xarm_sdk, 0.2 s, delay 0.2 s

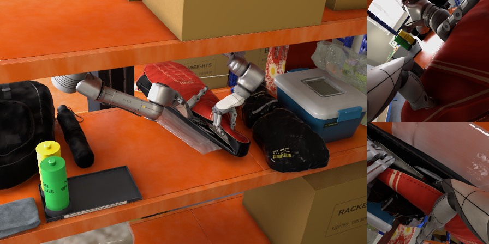R 589 -48 109, 21 98 7, 2 7 -100, 104, tips 8 -14 131, 28 143 118, 7 150 124, -16 149 113. L 732 -114 87, 15 -8 -99, 39 92 -2, 28, tips 12 -13 134, 26 -61 137, 7 -54 137, -12 -60 132. Base. Camera 1613 -1273 1064, -57 61 -55, 70 71 5
right.set_servo_cartesian([588.5, -48.3, 108.6, -85.8, -0.3, -12.1])
right.set_gripper_position(850)
right.move_thumb(8.2, -14.4, 131.5)
right.move_index(27.8, 142.8, 117.6)
right.move_middle(7.2, 150.1, 124.0)
right.move_ring(-16.2, 148.7, 113.3)
left.set_servo_cartesian([732.3, -113.9, 86.7, -178.9, 9.9, 157.5])
left.set_gripper_position(230)
left.move_thumb(12.4, -13.3, 134.5)
left.move_index(25.9, -60.8, 136.9)
left.move_middle(6.8, -54.3, 137.2)
left.move_ring(-11.8, -60.1, 132.3)
base.move(0.0, 0.0, 0.0)

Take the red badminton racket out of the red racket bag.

right.set_servo_cartesian([584.9, -62.4, 118.2, -83.4, 0.1, -11.9])
right.move_thumb(7.8, -14.1, 131.7)
right.move_index(27.9, 149.6, 110.9)
right.move_middle(4.9, 159.2, 116.1)
right.move_ring(-18.0, 151.5, 110.6)
left.set_servo_cartesian([733.4, -112.2, 81.6, -177.8, 10.0, 157.1])
left.set_gripper_position(113)
left.move_thumb(14.6, -34.4, 131.8)
left.move_index(23.5, -48.8, 133.0)
left.move_middle(5.7, -47.0, 133.4)
left.move_ring(-11.8, -56.4, 130.4)
base.move(0.0, -0.1, 0.0)
